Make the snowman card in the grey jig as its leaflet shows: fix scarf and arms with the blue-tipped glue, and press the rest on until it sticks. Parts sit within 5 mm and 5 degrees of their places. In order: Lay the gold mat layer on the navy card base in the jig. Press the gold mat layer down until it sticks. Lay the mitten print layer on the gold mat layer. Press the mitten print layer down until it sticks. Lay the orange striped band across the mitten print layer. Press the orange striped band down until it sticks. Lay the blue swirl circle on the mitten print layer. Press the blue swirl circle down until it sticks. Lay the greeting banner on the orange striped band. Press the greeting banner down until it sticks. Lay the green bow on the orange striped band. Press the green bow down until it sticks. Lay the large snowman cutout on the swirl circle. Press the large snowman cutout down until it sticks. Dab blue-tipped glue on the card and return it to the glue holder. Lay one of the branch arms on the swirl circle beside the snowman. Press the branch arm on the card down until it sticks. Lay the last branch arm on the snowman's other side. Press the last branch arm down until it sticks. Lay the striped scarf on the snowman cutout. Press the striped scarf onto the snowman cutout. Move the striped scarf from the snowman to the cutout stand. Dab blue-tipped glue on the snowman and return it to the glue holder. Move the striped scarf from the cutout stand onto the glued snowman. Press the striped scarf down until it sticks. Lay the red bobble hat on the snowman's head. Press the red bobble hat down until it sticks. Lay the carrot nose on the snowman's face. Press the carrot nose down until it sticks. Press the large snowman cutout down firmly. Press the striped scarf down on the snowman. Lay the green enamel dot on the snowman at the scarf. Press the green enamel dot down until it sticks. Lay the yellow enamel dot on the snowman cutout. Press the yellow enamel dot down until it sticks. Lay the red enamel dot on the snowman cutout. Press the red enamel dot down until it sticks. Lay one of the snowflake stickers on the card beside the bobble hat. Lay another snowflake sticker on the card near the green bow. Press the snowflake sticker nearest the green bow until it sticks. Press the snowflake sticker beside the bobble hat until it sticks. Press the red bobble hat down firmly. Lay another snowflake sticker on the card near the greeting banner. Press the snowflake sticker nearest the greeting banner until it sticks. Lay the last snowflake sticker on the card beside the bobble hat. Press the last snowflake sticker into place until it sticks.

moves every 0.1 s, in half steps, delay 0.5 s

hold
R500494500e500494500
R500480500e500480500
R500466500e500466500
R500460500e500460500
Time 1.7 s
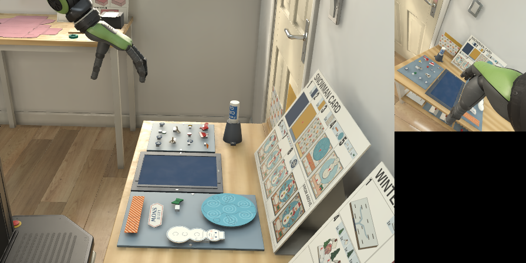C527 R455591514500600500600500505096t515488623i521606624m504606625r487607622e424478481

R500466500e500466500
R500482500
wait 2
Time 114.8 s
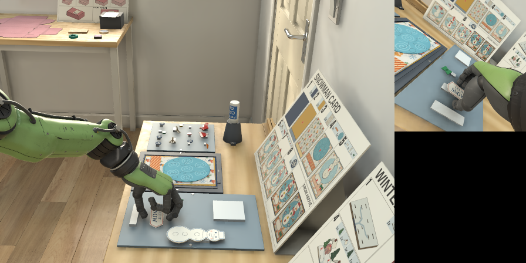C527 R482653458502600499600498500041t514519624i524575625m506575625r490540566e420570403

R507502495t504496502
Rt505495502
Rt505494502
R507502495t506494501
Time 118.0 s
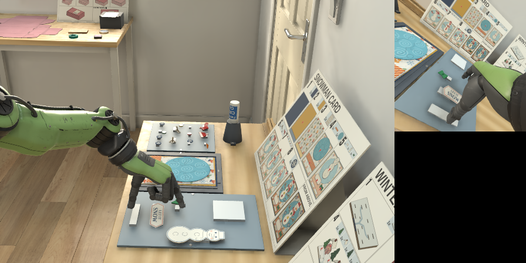C527 R482647458505600496600495497066t515492624i515602625m506544574r490540566e421568401

Rt501509500i501492500m500500499r500500499
Rt500501500i500497500m500499500r501500500
Rt500503500i500495500m500500501r500500501
Rt500501500m500500501r500500501
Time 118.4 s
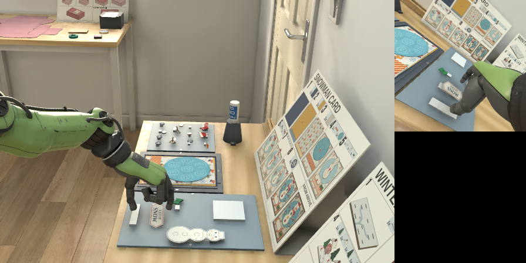C527 R479646456504600497600496498039t515509624i515584625m506544574r490540566e421567398

Rt501514498i501485498m500500498r500500498
Rt500501500i500499500m500500499r500500499
Rt500499500m500500501
Rt499495501i499507501m500500501r500500501
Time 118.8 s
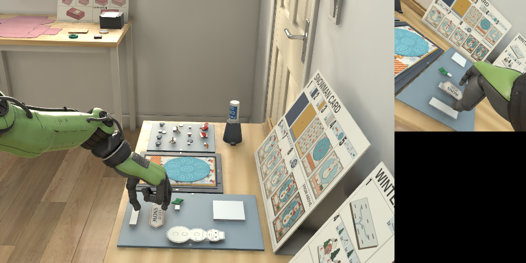C527 R479647456504600497600496498029t515516624i515576625m506543574r491540566e421567398

hold
hold
hold
hold
R497500500
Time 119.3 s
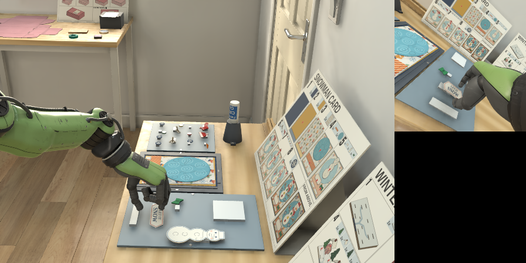C527 R479647456504600497600496498022t515520624i516572625m506543574r490540565e421567398

R496500499
hold
hold
hold
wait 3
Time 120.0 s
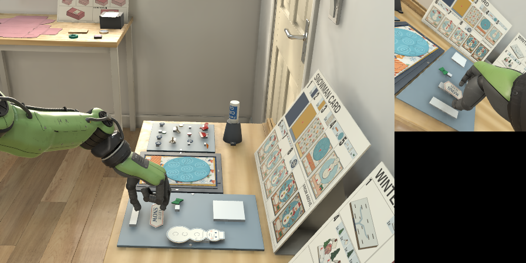C527 R479647456504600497600496498025t515518625i515574626m506543574r490540566e421567398

R500498500
hold
hold
R498500499
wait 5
R513504506
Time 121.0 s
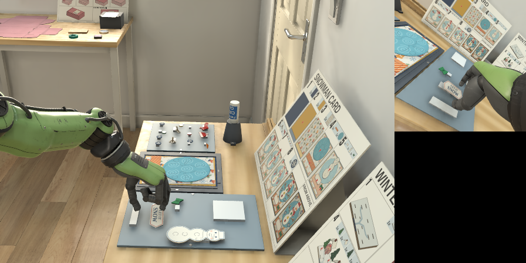C527 R479646456504600497600496498025t515518625i515574626m506543574r490540566e421567398

R524510512
R519516511
R509518505502498501500
R503518500504498501500
R501518498504498501500
R501516498504498501500
R500514500
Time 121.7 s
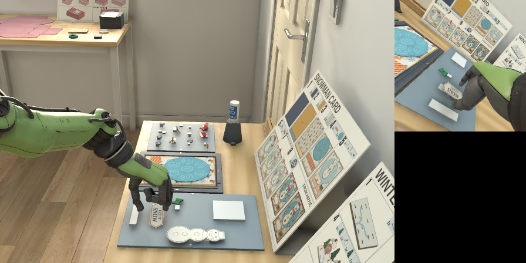C527 R481647457504600497600496498025t515518625i515574626m506543574r490540566e421568400

hold
hold
Rt502499500
hold
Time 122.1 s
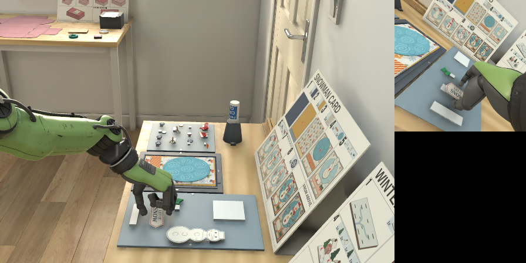C527 R482651458503600499600497499025t515518625i515574626m506543574r490540566e420569402

Rt502503501i500495500
Rt502503501
Rt502503501i500494500
Rt502504500i500494500
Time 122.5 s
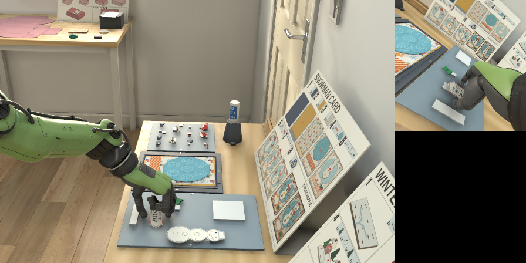C527 R482653458502600500600498500023t514521624i515574626m506543574r490540566e420570403

hold
Rt503504500
Rt503501500i500497499
Rt504506499i501492498m500500499r500500499
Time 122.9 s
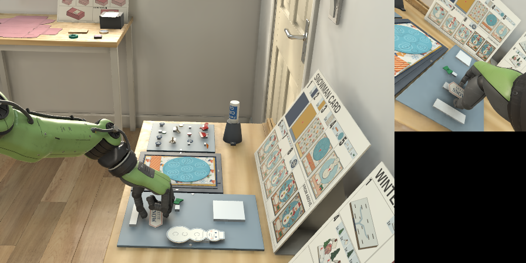C527 R481653458502600500600498500019t513523624i515570626m506543574r490540566e419570403

Rt503510498i501489497m500500497r500500497
Rt503512498i501489497m500500497
Rt504512498m500500497r500500497
R511496493498500499500m500500497r500500497
R511490493497502497500m500500497r500500497
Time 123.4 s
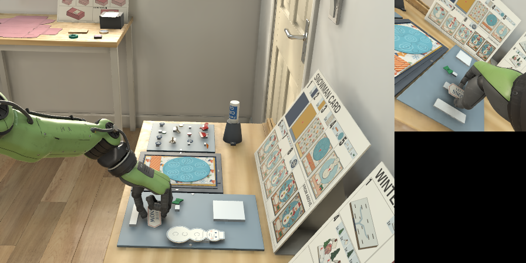C527 R481653458502600500600498500016t512524624i515567626m506543574r490540566e419570403

R511482496t503511498m500500497r500500497
R506476500497502497500
R500470500495502496500t500512498m500500497r500501497
R498468499495504496500
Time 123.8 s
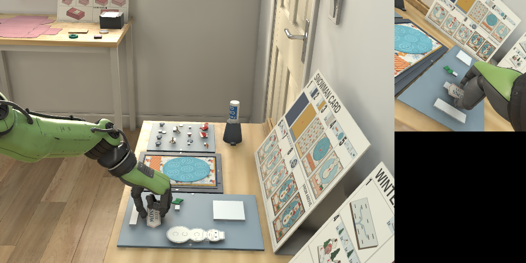C527 R481653459502600500600498500015t512524624i515564625m506543571r490540563e419570403

R500478500
Rm500501498r499501499
hold
hold
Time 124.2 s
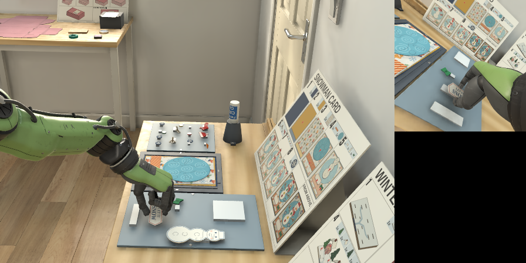C527 R482651458503600499600497499015t515524624i515564625m506543567r490540559e420569402

R497498497500506500500t500511497m500501499r500501499
R497498492500514500500
R495498488502522501500
R495496488503526500500
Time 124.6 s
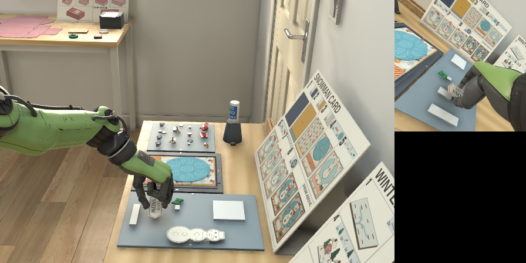C527 R482646458505600496600495497014t514525624i515565625m506544565r490542557e422568401

R493496489503524500500
R495496490501518498500
R497498495500510500500
hold
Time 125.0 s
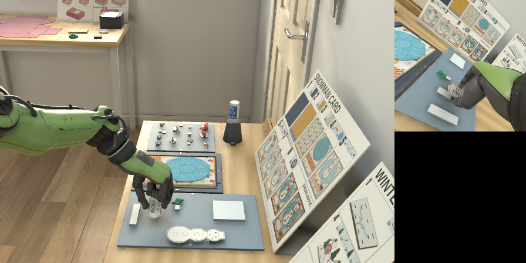C527 R482646457505600496600495493015t513525624i515565625m506545563r489543556e422568401

hold
hold
B504500504
B516500516
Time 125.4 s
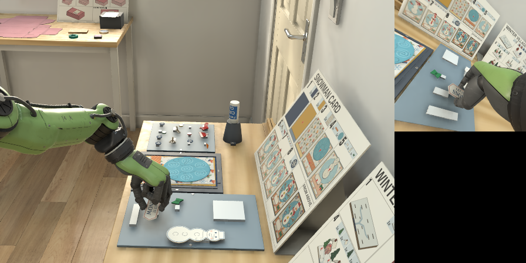C527 R481645455504600497597495477015t513525624i515565625m506545563r490543556e421568402

B532501533
R502502510500500500500 B546502548
B553503554
R500500508 B552503553
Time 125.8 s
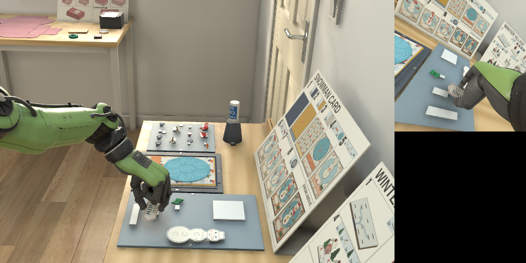C527 R481645455504600497597495475015t513525624i515565625m506545563r490543556e421569402

B544502544
B530501528
B513500511
R500498490
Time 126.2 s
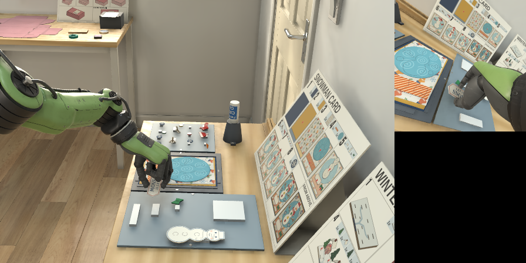C527 R480645483504600498599495485015t513525624i515565625m506545563r490543556e425568420

hold
hold
hold
hold
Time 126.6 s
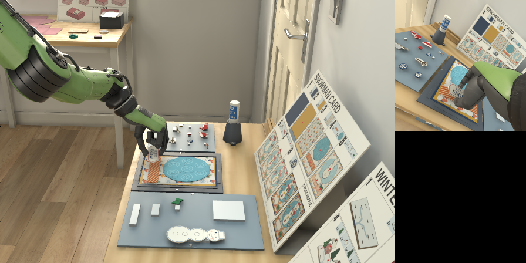C527 R476645517505600498600495496015t513525624i515565625m506545563r490543556e429569451

R500500500
hold
Rt500511497i502490497
hold
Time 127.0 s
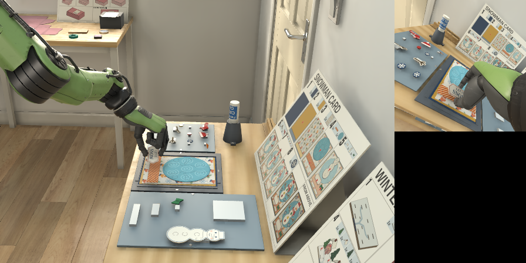C527 R476645515505600499600495496015t513525624i515565625m506545563r490543556e429568451

hold
R502510499
R505518494501498502500
R504524492502498503500
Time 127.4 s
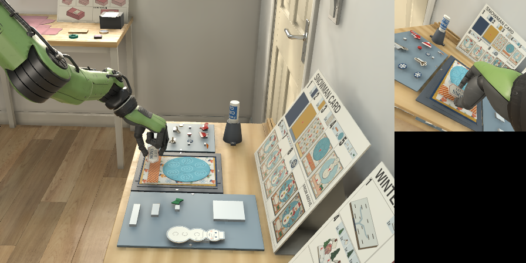C527 R476645515505600499600495496015t513525624i515565625m506545563r490543556e429568451

R502522496
R500516500
R500512500501500502500
hold
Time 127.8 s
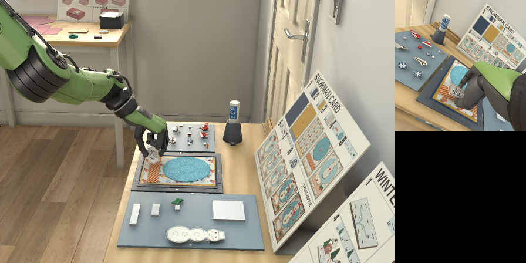C527 R476647515504600499600496496015t511525623i516565625m506545563r490543556e429569451

hold
Rt502511498
hold
hold
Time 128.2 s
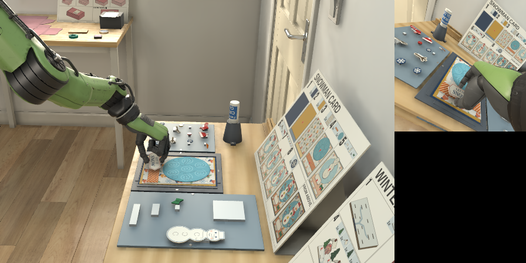C527 R477651515503600500600497497015t511525623i516565625m506545563r490543556e427570452

hold
hold
hold
Rt501506499i500495499
Rt500500499i500499500
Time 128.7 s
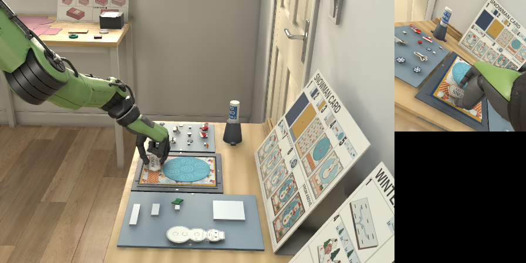C527 R477651514502600500600498497015t511525623i516565625m506545563r490543556e427570452

Rt500498500i500501500
Rt500497500i500503500
Rt500497500i500503500
Rt500498500
Rt502500501i500503500m500499505r500498504
Rt503501501i500503500m500498507r500497506
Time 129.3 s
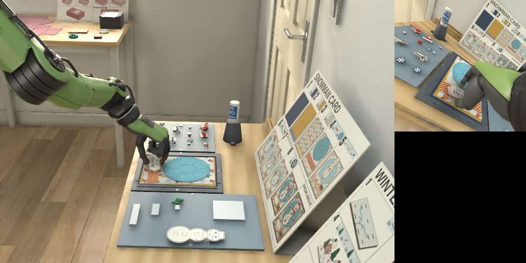C527 R477651514502600500600498497017t511524623i515566625m506545563r490543556e427570452

R497494500i500503500m500498508r500498508
R492488499499502498500t502500500m500500506
R480486500497504500500m500500504r500500504
R464490499497506502500
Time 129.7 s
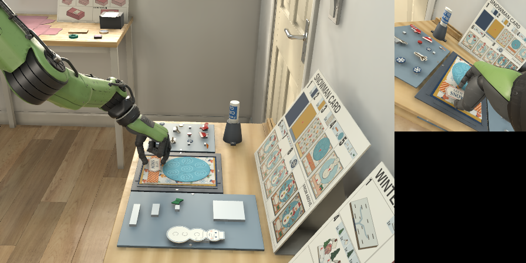C527 R477651514502600500600498497021t511521623i515569625m506545563r490543556e427570452

R464494499498504504500
R480498500m500500501
hold
hold
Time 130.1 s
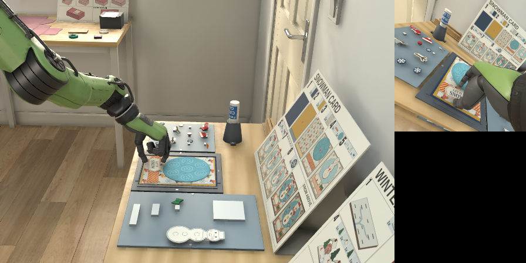C527 R476650514503600500600497496021t514522624i515572625m506543572r490540564e428570452

hold
hold
R497490500499500498500
R497484500
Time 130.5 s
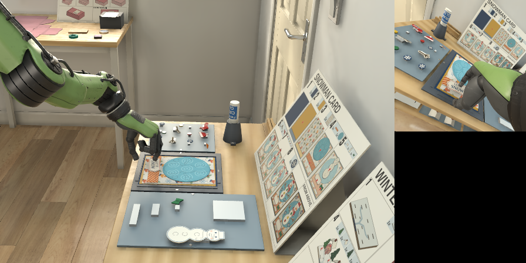C527 R470648514501600498600499494021t514521624i515572625m506543574r490540566e426570450

R500486500
R502494499500502500500
hold
R498500501500500500500
hold
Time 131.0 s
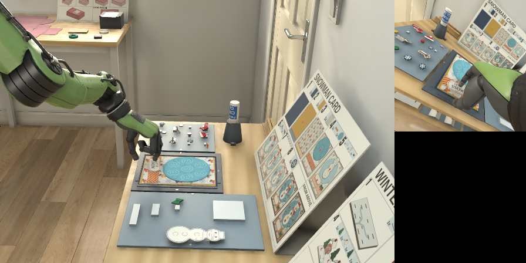C527 R470648514501600498600499494021t515521624i515572625m506543574r490540566e426570450

Rt500496501i499505501
Rt500486502i499516502
Rt501476501i500523501
Rt501474499i501526497
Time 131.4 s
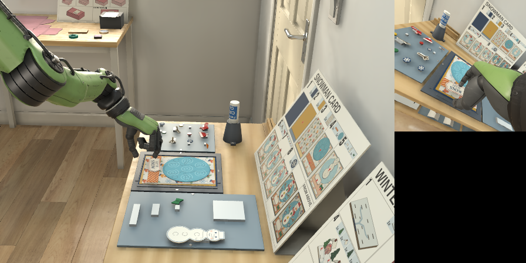C527 R470646514502600498600498493021t515521624i515572625m506543574r490540566e427570450

Rt501480497i501518496
Rt500489497i500509497
hold
hold
hold
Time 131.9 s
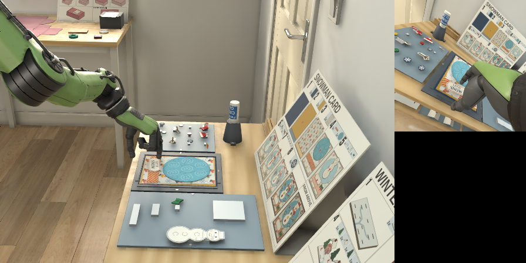C527 R470646514502600498600498494043t515508626i514588627m506543574r490540566e427570450

R518500494500502497500t500512502i500493501
R537500489501506494500t500516501i500488501
R555502486500508493500t500516498
R562506486500508493500t500511492i500496498
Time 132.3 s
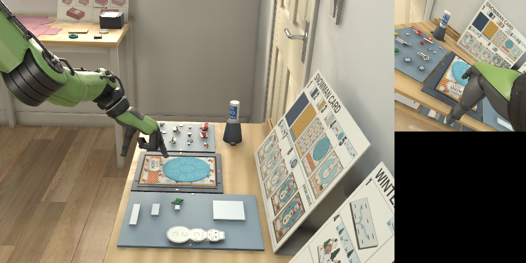C527 R470646514502600498600498494069t515488623i515603625m506543574r490540566e427570450

R559508485501506494500t500512484i500494490
R546510488502506496500t500510485i500490484
R524506492t501511490i501490484
R508500497t500504496i501490490
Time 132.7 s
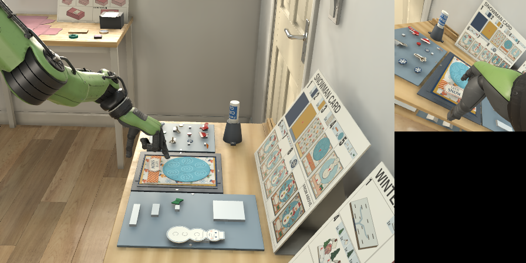C527 R474646513504600498600496492056t515497624i515595627m506543574r490540566e428569450

Rt501505499i501494497
Rt500504500
Rt500502500i500498500
Rt500499500i500498500 B496500503
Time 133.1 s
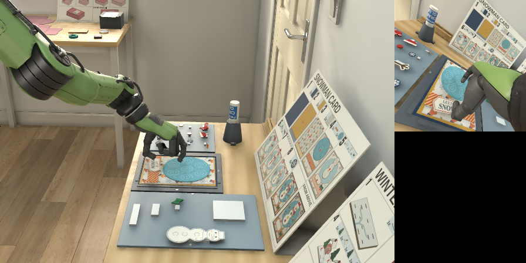C527 R485648511507600498599493487033t516514610i515582617m506543574r490540566e430568454

Rt500501499i501496498 B485500516
Rt501508497i502489496m500500497r500501498 B469499533
R499496498t500501500i500499500m500501500r500500501 B458498545
Rt500499501i499503502 B456498545
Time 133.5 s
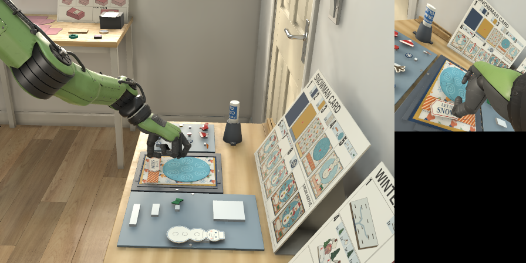C527 R486649510508600498599492486022t516521606i516573608m506543574r490540566e430568454

R499498498m500500502 B465499536
B480500519
R501504506
hold
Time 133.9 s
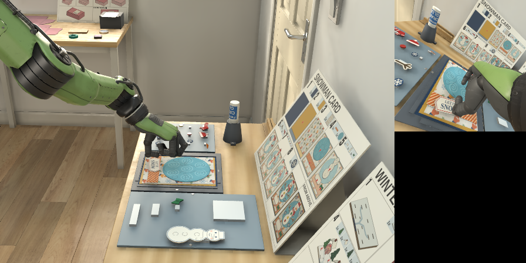C527 R483649512508600498599492491017t516524605i517568606m506543573r490540565e429568453

R499502503
hold
hold
hold
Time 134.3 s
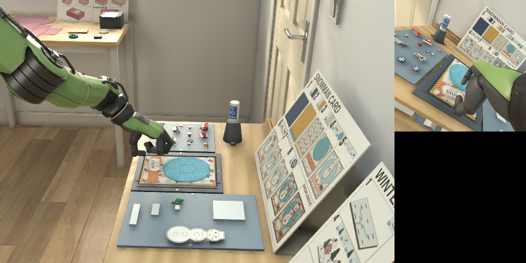C527 R475648512508600500600492501019t516523606i517571608m506543574r490540566e428568449

hold
hold
hold
hold
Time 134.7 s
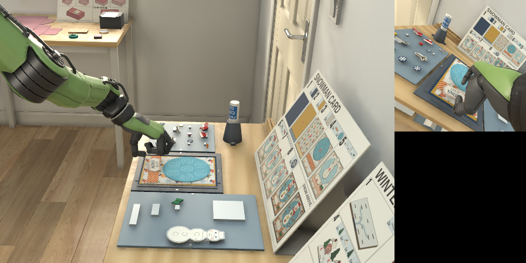C527 R475649513508600499600492501019t516523606i517571608m506543574r490540566e428568449

hold
hold
R504514503499500503500
R506528503500500504500
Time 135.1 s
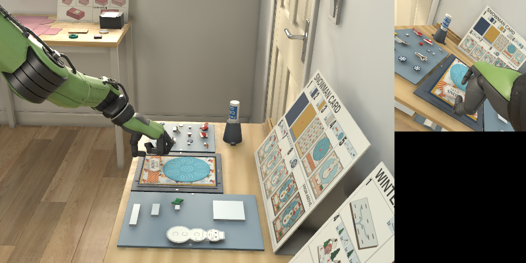C527 R475649513508600499600492501019t516523606i517571608m506543574r490540566e428568449

R505534502500500504500
R503526501500500504500
R502518499
R502512499501500502500
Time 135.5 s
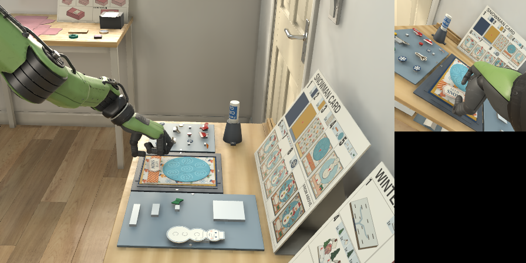C527 R475649513508600500600492501019t516523606i517571608m506543574r490540566e428568449

R502506499
hold
hold
R498498501
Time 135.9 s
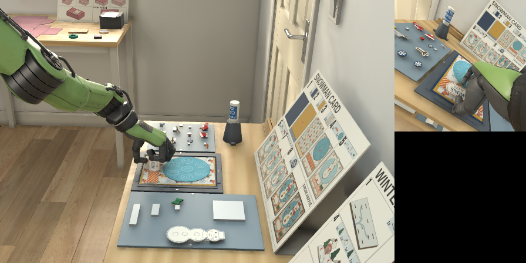C527 R476654513504600499600496501019t516523606i517571608m506543574r490540566e426570453

hold
hold
hold
hold
Rt501505500i501495500
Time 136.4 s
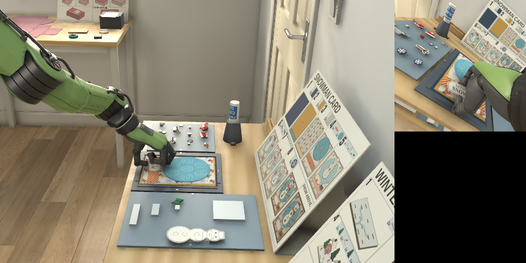C527 R476656513504600500600496501019t516523606i517571608m506543574r490540566e425570454

hold
Ri501495500
Rt500501500
Rt500500499i500497499m500500499r500500499
Rt500501499i500496498m500500497r500500497
hold
Rt500504499i501495498m500500497r500500497
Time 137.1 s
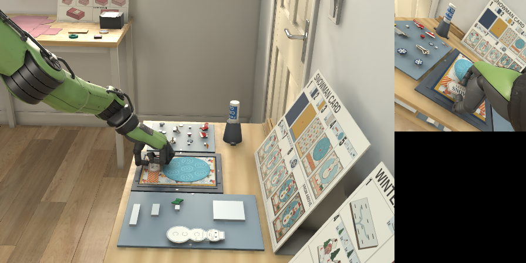C527 R476656513504600500600496501014t517526607i517567608m506543574r490540566e425570454

R500500500m500500497r500500497
Rm500500497
Rm500500497r500500497
R500498500
R501496502m500500497r500501498
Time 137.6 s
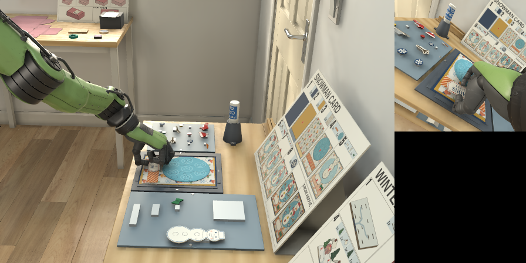C527 R476656513504600500600496501014t517526607i517567608m506543572r490540564e425570454

R501494502500502500500
R501496502500504500500
R501498502500504500500
R501500502500504500500
